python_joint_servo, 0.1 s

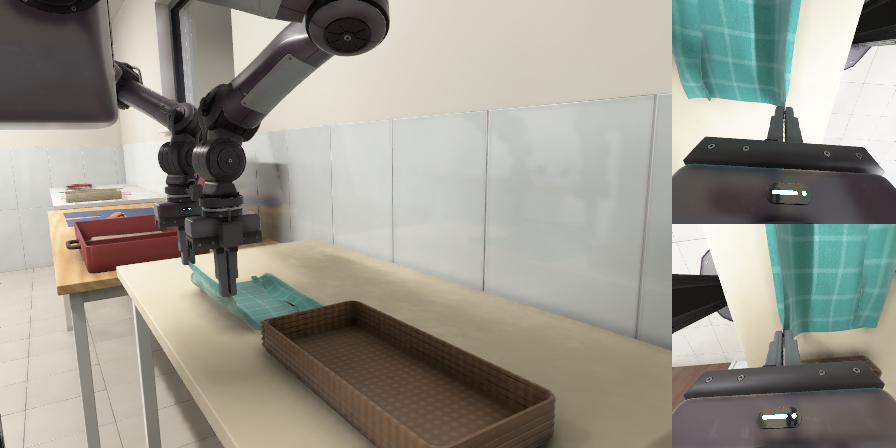R joints 81 16 -116 116 -68 -21 98, 279 -32 74, 0 0 -100, 100 1 0, 3. L joints 66 65 -103 129 -67 -29 59, 277 226 75, 0 0 -100, -100 0 0, 2. Torso joints 857. Base. Camera 55 -784 302, 49 86 -16, 86 -50 -3
right.servo_j([1.408, 0.275, -2.020, 2.030, -1.183, -0.362, 1.710])
right.gripper.move(0.003)
left.servo_j([1.155, 1.138, -1.801, 2.252, -1.174, -0.511, 1.027])
left.gripper.move(0.002)
torso.move(0.857)
base.move(0.000, 0.000, 0.000)

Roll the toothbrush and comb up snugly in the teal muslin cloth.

right.servo_j([1.503, 0.311, -1.953, 1.996, -1.226, -0.227, 1.649])
right.gripper.move(0.005)
left.servo_j([1.262, 1.097, -1.725, 2.208, -1.300, -0.365, 1.071])
left.gripper.move(0.005)
torso.move(0.856)
